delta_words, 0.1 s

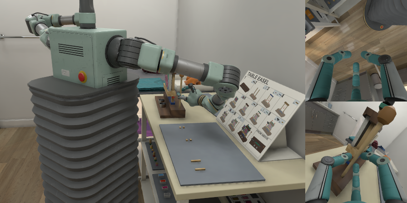R 170 433 1370, -56 5 83, 83 -1 56, 26, tips 0 -21 146, 18 11 147, -19 10 147. L -365 289 1516, 0 100 0, 16 0 -99, 29, tips 0 22 147, 19 -11 147, -20 -11 147. Base. Camera 571, 1 33 94, 100 -2 0

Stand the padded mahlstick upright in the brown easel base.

R right 19 up 8 near 35 tipnear 7 tipright 5 open 1i500500500m500500500 L right 0 open 1t500500500i500500500m500500500 B500500500
